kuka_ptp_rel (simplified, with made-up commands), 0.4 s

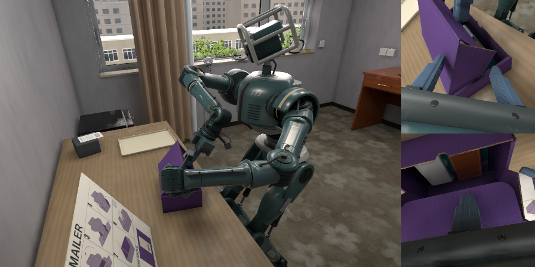R joints 111 -14 -105 85 78 -84 112, 456 129 945, 57 -12 -81, 21 98 1, 0. L joints 76 41 -71 60 129 -98 46, 516 199 926, -33 -72 -61, -51 68 -53, 72. Torso joints 318. Base. Camera 719 863 1437, -35 -83 -43, -91 41 -4

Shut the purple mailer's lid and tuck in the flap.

R: PTP_REL {A1 -1.99, A2 -1.71, A3 -2.03, A4 1.91, A5 -0.33, A6 1.35, A7 4.22}
R: GRIP(0.2)
L: PTP_REL {A1 -4.93, A2 8.62, A3 2.26, A4 15.21, A5 -4.94, A6 13.25, A7 -10.24}
L: GRIP(72.0)
